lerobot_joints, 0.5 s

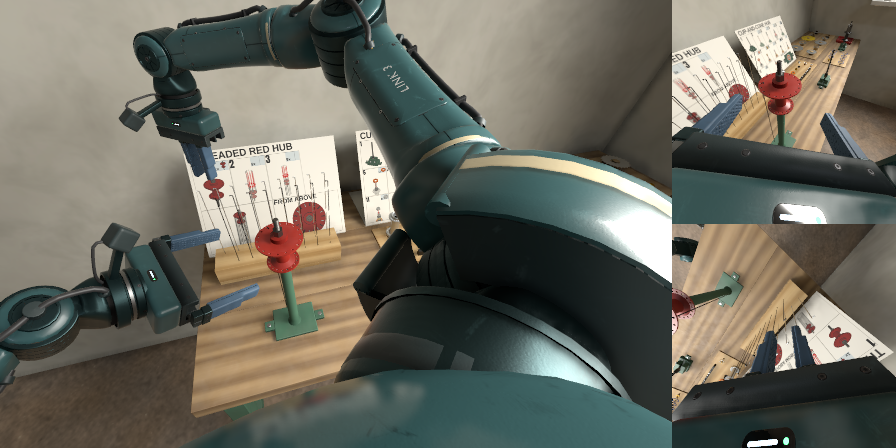R joints 112 38 -123 64 115 -81 -83, 577 -327 341, 0 2 -100, 98 20 0, 22. L joints 79 12 -98 93 -44 20 -75, 373 -209 313, -17 -92 -34, -94 25 -21, 110. Torso joints 486. Base. Head -55 43. Camera 76 -68 659, 42 -60 -68, -82 -57 0
{"right_j1.pos": 111.9, "right_j2.pos": 38.2, "right_j3.pos": -123.1, "right_j4.pos": 63.5, "right_j5.pos": 115.1, "right_j6.pos": -81.2, "right_j7.pos": -83.5, "right_grip.pos": 20, "left_j1.pos": 78.7, "left_j2.pos": 11.8, "left_j3.pos": -97.9, "left_j4.pos": 92.6, "left_j5.pos": -44.4, "left_j6.pos": 20.3, "left_j7.pos": -74.8, "left_grip.pos": 100, "t1.pos": 485.9, "forward.pos": 0.0, "left.pos": 0.0, "turn_left.pos": 0.0, "pan.pos": -55.3, "tilt.pos": 43.0}

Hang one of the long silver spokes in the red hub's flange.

{"right_j1.pos": 102.0, "right_j2.pos": 29.1, "right_j3.pos": -121.1, "right_j4.pos": 44.0, "right_j5.pos": 115.7, "right_j6.pos": -80.5, "right_j7.pos": -42.3, "right_grip.pos": 20, "left_j1.pos": 78.8, "left_j2.pos": 11.8, "left_j3.pos": -97.9, "left_j4.pos": 92.7, "left_j5.pos": -44.3, "left_j6.pos": 20.3, "left_j7.pos": -74.7, "left_grip.pos": 100, "t1.pos": 485.3, "forward.pos": -0.1, "left.pos": -0.1, "turn_left.pos": 0.0, "pan.pos": -55.2, "tilt.pos": 43.0}
